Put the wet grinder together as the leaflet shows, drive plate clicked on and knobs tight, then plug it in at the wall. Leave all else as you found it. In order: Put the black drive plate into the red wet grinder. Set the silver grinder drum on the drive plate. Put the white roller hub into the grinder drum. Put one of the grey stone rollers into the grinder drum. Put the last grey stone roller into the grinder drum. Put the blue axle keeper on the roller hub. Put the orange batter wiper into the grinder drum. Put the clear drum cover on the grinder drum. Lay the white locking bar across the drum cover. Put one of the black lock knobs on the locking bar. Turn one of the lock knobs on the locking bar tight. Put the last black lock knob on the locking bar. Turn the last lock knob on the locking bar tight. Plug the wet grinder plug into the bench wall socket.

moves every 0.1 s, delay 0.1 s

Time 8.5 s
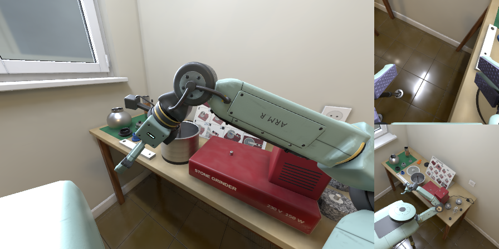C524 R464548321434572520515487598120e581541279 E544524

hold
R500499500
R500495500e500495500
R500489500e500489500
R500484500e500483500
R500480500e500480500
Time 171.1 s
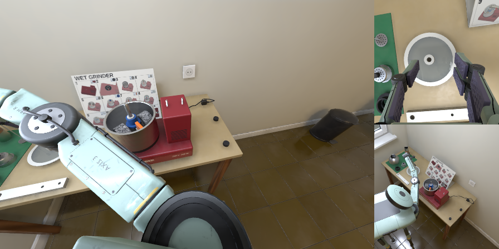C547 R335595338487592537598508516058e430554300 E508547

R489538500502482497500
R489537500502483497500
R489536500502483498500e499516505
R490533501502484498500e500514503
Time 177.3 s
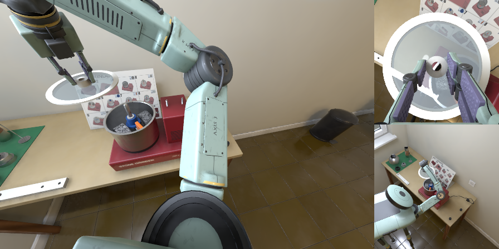C547 R423542342473591531574499567034e515535329 E508547

R542528502e549517493
R533528501499499499500e542513491
R524522500499499499500e528513494
R512513501
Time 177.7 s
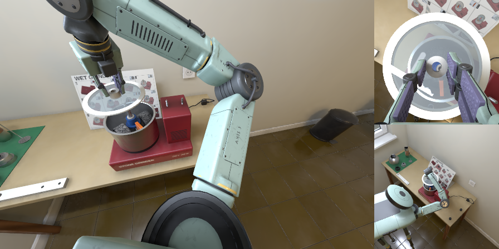C547 R440554342472591530573499569034e535543327 E508547

hold
R500499500
R500499499
hold
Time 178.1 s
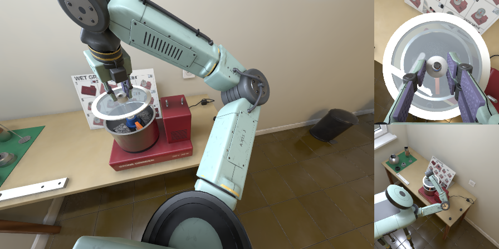C547 R444557342473592530572499569034e539546326 E508547

R500502500500500501500
R501504501
R501505501
R500505500
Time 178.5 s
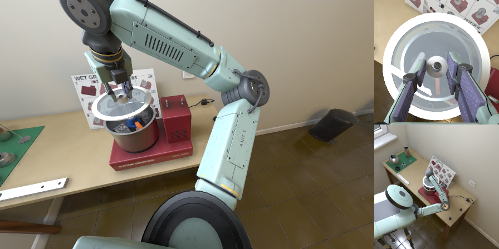C547 R444558343472591529572500569034e540547326 E508547

R500505500500500501500
R501505500
R501505500
R500504500
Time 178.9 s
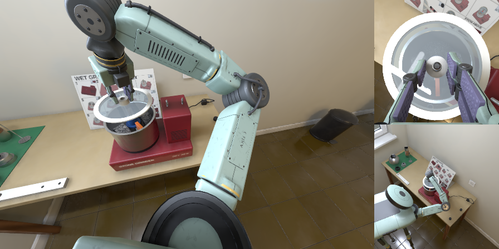C547 R444560343471591530572501569034e540549326 E508547

R500504500
R500504500
R500503500
hold
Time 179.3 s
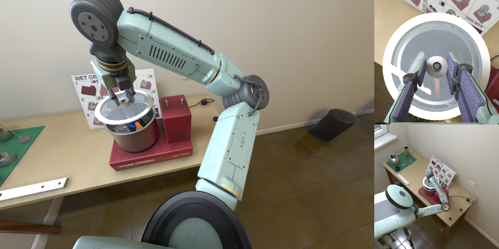C547 R444562343471591529572501569034e541550327 E508547

hold
hold
R500509500
R500519500e505509500
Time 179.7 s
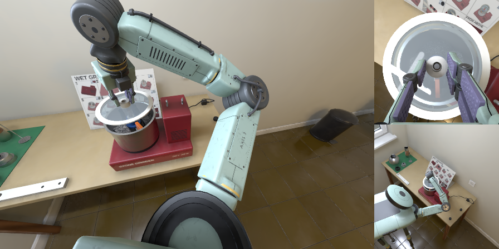C547 R444564343471591529572501569034e541551327 E508547

R500524500e506511500
R500521499e505510500
R501515499
R501509500
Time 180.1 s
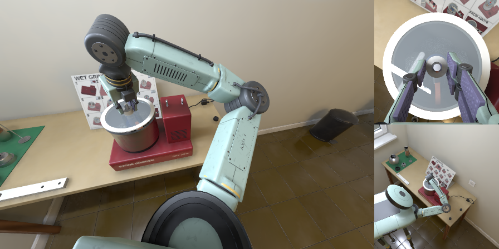C547 R444572343471591530573500569034e543554327 E508547

R500506500
R500506500
hold
hold
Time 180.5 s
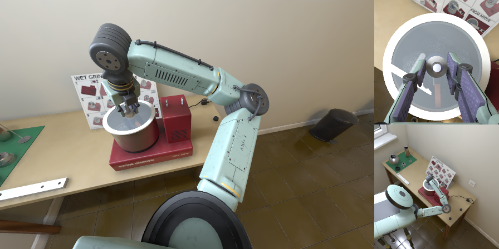C547 R444575343471591530572500569034e544557327 E508547

hold
R500500500500500500500
hold
hold
hold
R500500500500500500516
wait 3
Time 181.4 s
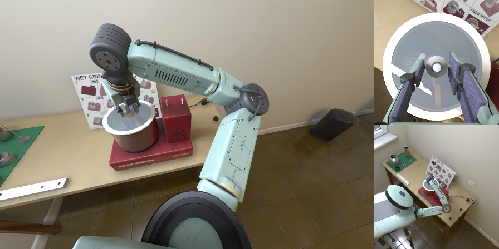C547 R444575343471591530572500569048e544557327 E508547

hold
hold
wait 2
R500485500
R500470500500500500508
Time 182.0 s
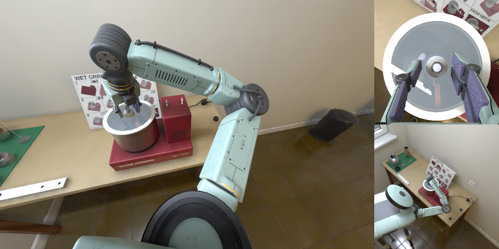C547 R444574342471591530572500569050e544557327 E508547

R499461498499501500500
R497463495499503500500e489474497
R490482483498508500500e488475497
R484504470497514501500e486479498
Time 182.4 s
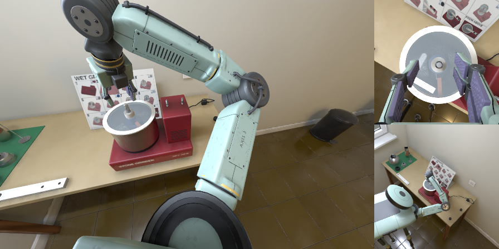C547 R443559341472591530575501566058e540548326 E508547

R481516463496517501500e483482500
R481519462496517501500e480482500
R480520462496517502500e477481499
R481520463496517502500e474483500
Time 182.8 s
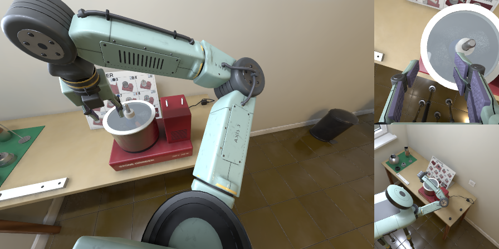C547 R434567323479593531590506543058e530537326 E508547

R481520463495518501500e465493507
R481519465495517501500e462495507
R480520465495517502500e460498507
R479520465496518502500e456500506
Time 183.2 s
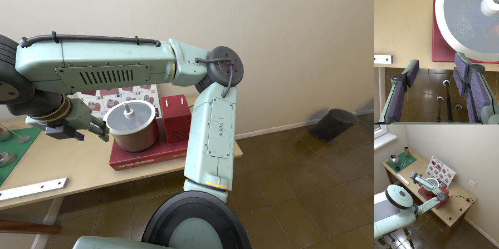C547 R426574309485594530597509520058e518534327 E508547

R477520469496517501500e455502504
R476519472495517501500e454507504
R476519475495517502500e457506501
R474520477496517502500e460503497
